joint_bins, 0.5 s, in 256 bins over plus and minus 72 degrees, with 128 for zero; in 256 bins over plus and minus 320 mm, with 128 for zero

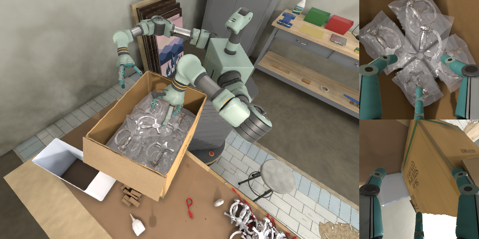R joints 99 18 -95 66 -58 75 66, 570 64 292, -16 76 -62, -58 44 69, 142, tips 0 -82 147, 71 41 147, -71 41 147. L joints -30 119 60 124 -112 111 -19, 407 339 365, 34 13 -93, 75 -63 18, 101, tips 0 58 147, 51 -29 146, -51 -29 146. Torso joints 292. Camera 459 769 940, -16 -56 -81, -99 13 11

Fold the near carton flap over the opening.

128 128 128 128 128 128 128 255 128 128 128 128 128 128 128 128 128 127 128 129 128 127 129 127 180 128 128 128 128 128 128 128 128 128 128
